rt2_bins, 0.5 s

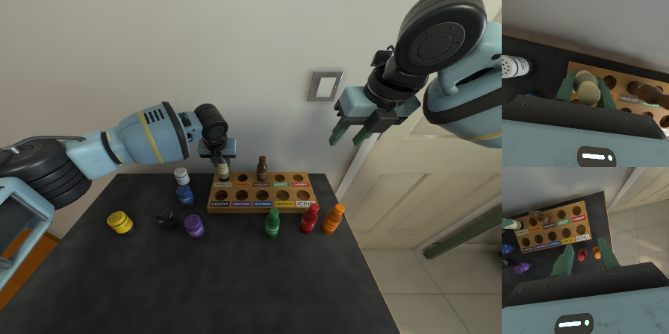R 509 -216 1142, 34 0 -94, 1 -100 0, 45. L 640 104 958, 34 1 -94, 0 -100 -1, 37. Base. Head 0 42. Camera 183 0 1351, 74 0 -67, 0 -100 0

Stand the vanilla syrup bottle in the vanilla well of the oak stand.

0 128 128 128 128 128 128 150 127 128 125 128 128 128 180 128 128 128 128 128
